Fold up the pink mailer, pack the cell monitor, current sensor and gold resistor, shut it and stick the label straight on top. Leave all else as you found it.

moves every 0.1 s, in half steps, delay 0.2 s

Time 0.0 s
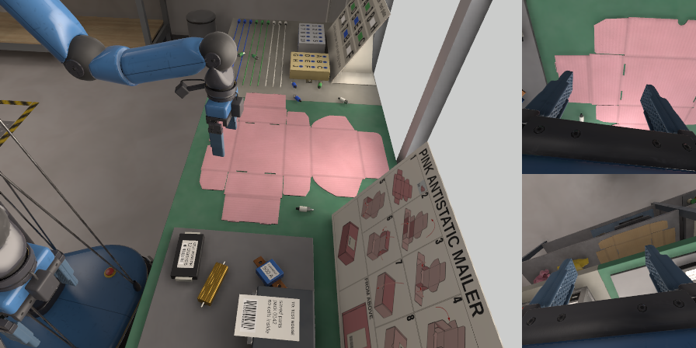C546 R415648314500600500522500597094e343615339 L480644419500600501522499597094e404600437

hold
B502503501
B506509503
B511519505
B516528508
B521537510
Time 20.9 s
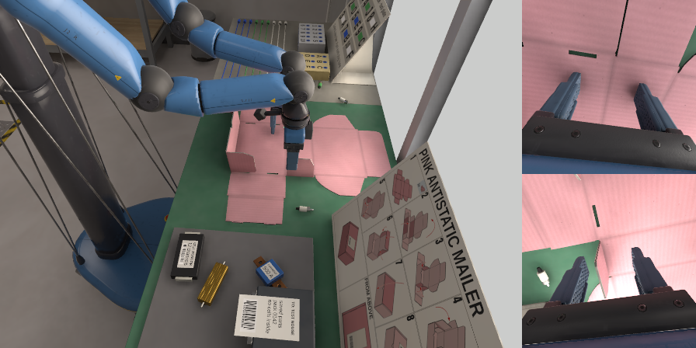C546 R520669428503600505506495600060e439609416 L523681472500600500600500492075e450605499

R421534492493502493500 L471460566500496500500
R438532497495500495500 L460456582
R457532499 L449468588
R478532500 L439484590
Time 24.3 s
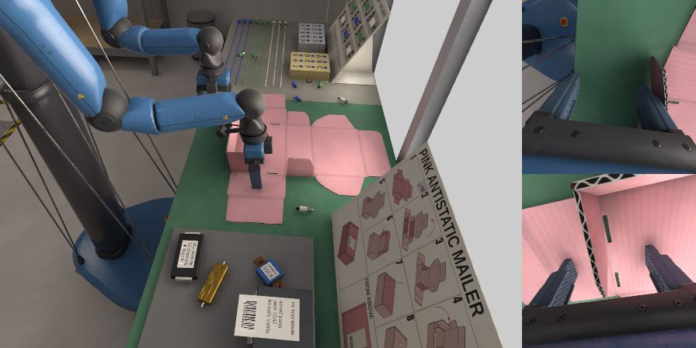C546 R501681426510600500506500600094e418619414 L469674494500600500600500494076e394623519

L555508502
L554510484
L551510469
L543510456
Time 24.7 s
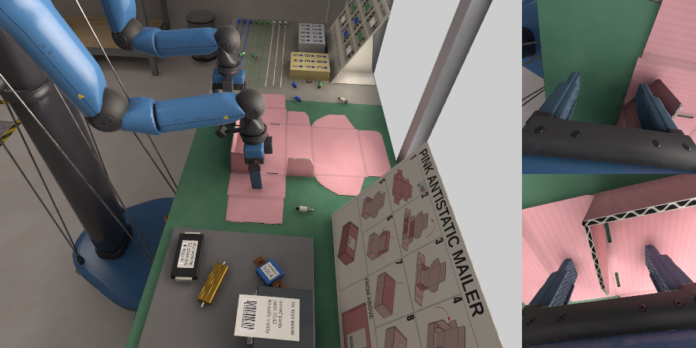C546 R501681426510600500506500600094e418619414 L480676496500600500600500494076e404623516

L531508448
L515508445
L500506445
L485506452
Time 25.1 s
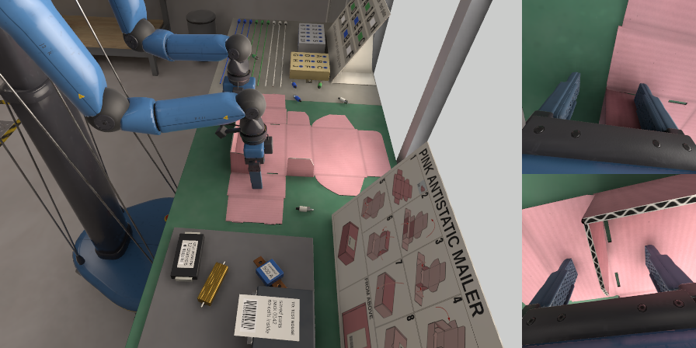C546 R501681426510600500506500600094e418619414 L486678485500600500600500494076e412622513

L476504458
L470504467
L468502477
L471502487
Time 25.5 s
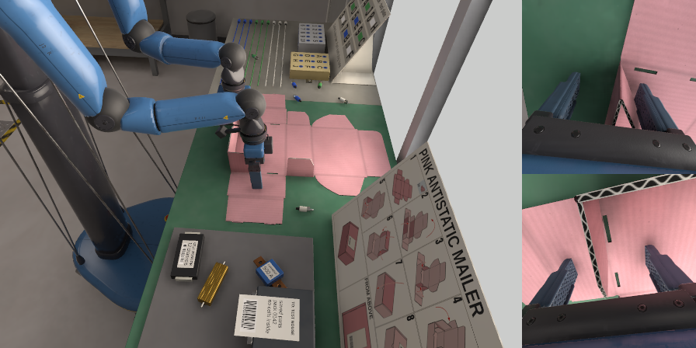C546 R501681426510600500506500600094e418619414 L481678476500600500600500494076e410622512

L481502493
L491502497
L500504498
L517506503
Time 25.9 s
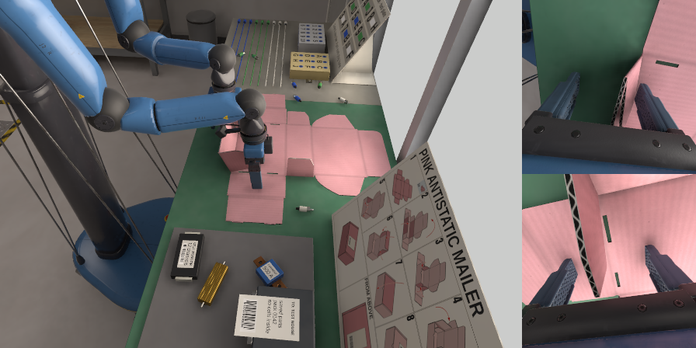C546 R501681426510600500506500600094e418619414 L476678474501600500600499495077e407623514

L536504508
L546498518
L546492528
L542476521
